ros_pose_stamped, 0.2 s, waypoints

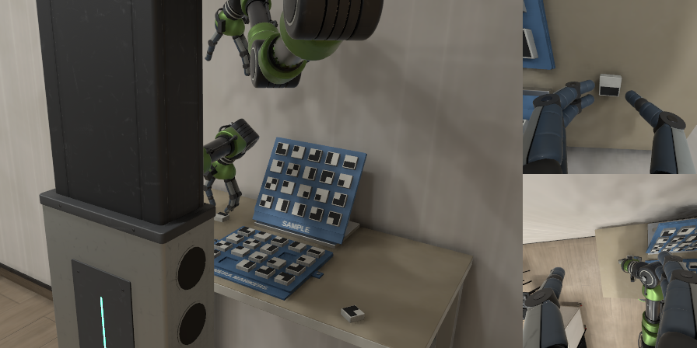R 620 330 456, 21 17 -96, -1 -98 -17, 126, tips 0 -75 145, 12 74 146, -12 74 146. L 539 298 47, 0 0 -100, 3 100 0, 43, tips 0 31 146, 12 -30 147, -12 -30 147. Base. Camera -629 -540 632, 81 49 -32, 52 -85 3
right_pose: {position: {x: 0.6202, y: 0.3305, z: 0.4555}, orientation: {x: -0.991, y: 0.016, z: -0.106, w: 0.086}}
right_gripper: {position: 0.1261}
right_thumb: {thumb_x: 0.0000, thumb_y: -0.0752, thumb_z: 0.1452}
right_index: {index_x: 0.0115, index_y: 0.0741, index_z: 0.1465}
right_middle: {middle_x: -0.0115, middle_y: 0.0738, middle_z: 0.1464}
left_pose: {position: {x: 0.5394, y: 0.2977, z: 0.0472}, orientation: {x: -0.013, y: -1.000, z: -0.001, w: 0.001}}
left_gripper: {position: 0.0433}
left_thumb: {thumb_x: 0.0000, thumb_y: 0.0308, thumb_z: 0.1457}
left_index: {index_x: 0.0115, index_y: -0.0296, index_z: 0.1467}
left_middle: {middle_x: -0.0115, middle_y: -0.0296, middle_z: 0.1467}
base: {forward: 0.0000, left: 0.0000, turn_left: 0.000}

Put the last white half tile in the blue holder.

right_pose: {position: {x: 0.6200, y: 0.3304, z: 0.4555}, orientation: {x: -0.991, y: 0.016, z: -0.106, w: 0.086}}
right_thumb: {thumb_x: 0.0000, thumb_y: -0.0749, thumb_z: 0.1451}
right_index: {index_x: 0.0115, index_y: 0.0740, index_z: 0.1465}
right_middle: {middle_x: -0.0115, middle_y: 0.0737, middle_z: 0.1465}
left_pose: {position: {x: 0.5395, y: 0.2976, z: 0.0432}, orientation: {x: -0.012, y: -1.000, z: -0.001, w: 0.000}}
left_thumb: {thumb_x: 0.0000, thumb_y: 0.0311, thumb_z: 0.1457}
left_index: {index_x: 0.0115, index_y: -0.0295, index_z: 0.1468}
left_middle: {middle_x: -0.0115, middle_y: -0.0295, middle_z: 0.1468}
base: {forward: 0.0001, left: 0.0000, turn_left: 0.000}
